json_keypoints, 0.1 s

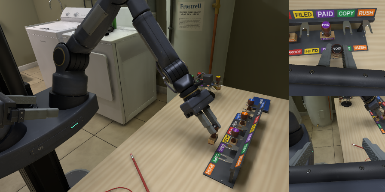R 294 -79 267, 12 88 -45, 99 -11 5, 110. L 636 259 93, 70 -15 -70, -21 -98 0, 22. Camera 745 -271 512, -50 71 -49, 83 55 -6
{"right": {"points": [278.9, -185.2, 321.2, 229.3, -71.7, 263.9, 358.3, -86.4, 270.5]}, "left": {"points": [552.2, 276.3, 177.1, 631.8, 238.4, 93.0, 640.5, 279.5, 93.2]}}

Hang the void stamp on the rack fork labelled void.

{"right": {"points": [278.5, -184.7, 321.2, 228.9, -71.3, 263.8, 357.9, -85.9, 270.6]}, "left": {"points": [555.9, 329.9, 178.1, 637.8, 302.5, 94.2, 641.9, 322.1, 94.3]}}
